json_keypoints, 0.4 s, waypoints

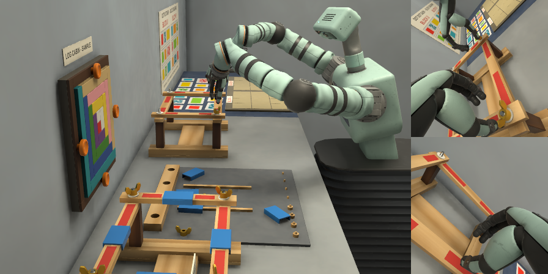R 598 -45 221, 0 0 -100, 100 -3 0, 33, tips 13 17 105, 18 62 105, 3 62 105. L 594 150 213, 10 -1 -100, -31 95 -4, 33, tips 12 -16 104, 18 -62 105, 4 -62 105. Base. Camera 513 1709 625, 7 -94 -33, -100 -8 0
{"right": {"points": [598.2, -44.6, 340.9, 571.5, -44.4, 221.0, 624.2, -45.8, 220.8], "thumb": [13.1, 16.7, 104.5], "index": [17.9, 62.0, 105.4], "middle": [3.2, 61.9, 104.9]}, "left": {"points": [581.6, 150.8, 332.7, 585.2, 175.1, 212.3, 601.8, 124.4, 214.4], "thumb": [12.2, -16.3, 104.2], "index": [18.2, -62.4, 105.3], "middle": [3.8, -62.2, 105.0]}, "base": [0.0, 0.0, 0.000]}

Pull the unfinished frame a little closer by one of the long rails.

{"right": {"points": [595.5, 0.0, 313.6, 568.7, -1.2, 193.7, 621.4, 0.2, 193.5], "thumb": [13.7, 16.7, 104.4], "index": [17.9, 62.1, 105.4], "middle": [3.2, 62.1, 105.0]}, "left": {"points": [581.8, 150.9, 345.6, 585.4, 175.3, 225.2, 602.0, 124.6, 227.2], "thumb": [12.0, -16.4, 104.4], "index": [18.1, -62.3, 105.0], "middle": [3.8, -62.3, 105.0]}, "base": [-0.1, 0.1, 0.000]}
